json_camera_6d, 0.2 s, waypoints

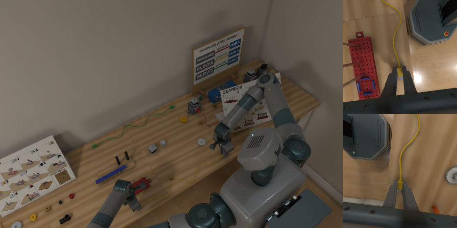R 317 243 1649, 18 60 78, -53 -62 59, 16. L -179 496 1464, 17 60 78, 53 62 -59, 16. Base. Camera 1435, -6 -66 -75
{"right": {"position": [0.317, 0.243, 1.649], "rotation": [-0.831, 0.516, -0.206, -0.527, -0.615, 0.586], "gripper": 0.016}, "left": {"position": [-0.179, 0.496, 1.464], "rotation": [0.833, -0.513, 0.209, 0.527, 0.617, -0.585], "gripper": 0.016}, "base": [0.000, 0.000, 0.000]}

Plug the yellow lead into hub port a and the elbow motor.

{"right": {"position": [0.316, 0.221, 1.613], "rotation": [-0.832, 0.516, -0.204, -0.527, -0.618, 0.584], "gripper": 0.000}, "left": {"position": [-0.176, 0.473, 1.429], "rotation": [0.833, -0.513, 0.208, 0.526, 0.617, -0.585], "gripper": 0.000}, "base": [0.000, 0.000, 0.000]}
